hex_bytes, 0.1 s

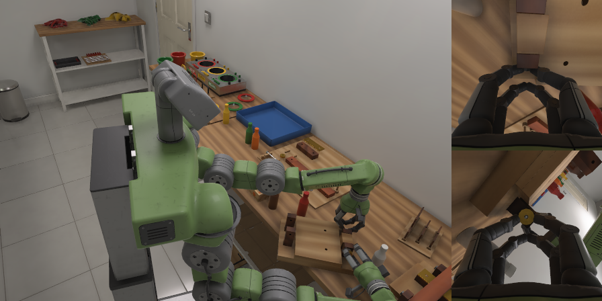R 463 883 655, -4 24 97, -69 -71 15, 18, tips 18 -17 145, 18 17 145, -18 5 143, -18 -5 143. L 473 892 775, -1 100 0, -98 -1 19, 6, tips 18 11 144, 18 -11 145, -18 -4 146, -18 5 145. Base. Camera 961, 2 59 80, 100 -4 0

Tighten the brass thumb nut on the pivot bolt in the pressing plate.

80B8137FE8717FB6CFF6380077F8338008B485380088D84D80077384D800800800800800800FFF800800800800800800800800800800800800800800800
